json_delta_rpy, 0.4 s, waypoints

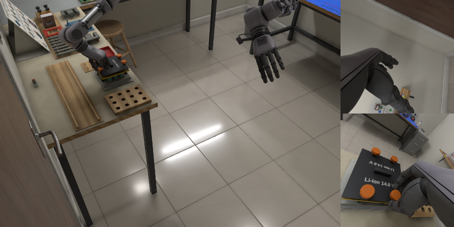R 350 -449 899, 0 0 -100, -42 91 0, 26, tips 15 26 124, 22 68 125, 5 67 125, -11 40 66, -27 38 59. L 480 332 1119, 34 53 -78, -92 2 -39, 96, tips 15 12 123, 26 -105 124, 5 -106 125, -16 -106 122, -40 -102 103. Base. Camera 1427 305 1778, -68 -25 -69, -32 95 -2

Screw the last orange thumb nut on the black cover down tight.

{"right": {"rotation": {"roll": 0.0, "pitch": 0.1, "yaw": -13.1}, "grip": 0.20, "thumb": {"thumb_x": 0.0, "thumb_y": 2.5, "thumb_z": 0.0}, "index": {"index_x": -0.1, "index_y": -5.3, "index_z": 0.0}, "middle": {"middle_x": 0.0, "middle_y": -5.2, "middle_z": 0.0}, "ring": {"ring_x": -0.2, "ring_y": 0.1, "ring_z": -0.3}, "little": {"little_x": -0.2, "little_y": -0.1, "little_z": -0.4}}, "left": {"position": {"x": -0.3, "y": -0.3, "z": -0.4}, "rotation": {"roll": -0.1, "pitch": 0.3, "yaw": -0.1}}, "base": {"forward": 0.3, "left": -0.3, "turn_left": 0.0}}
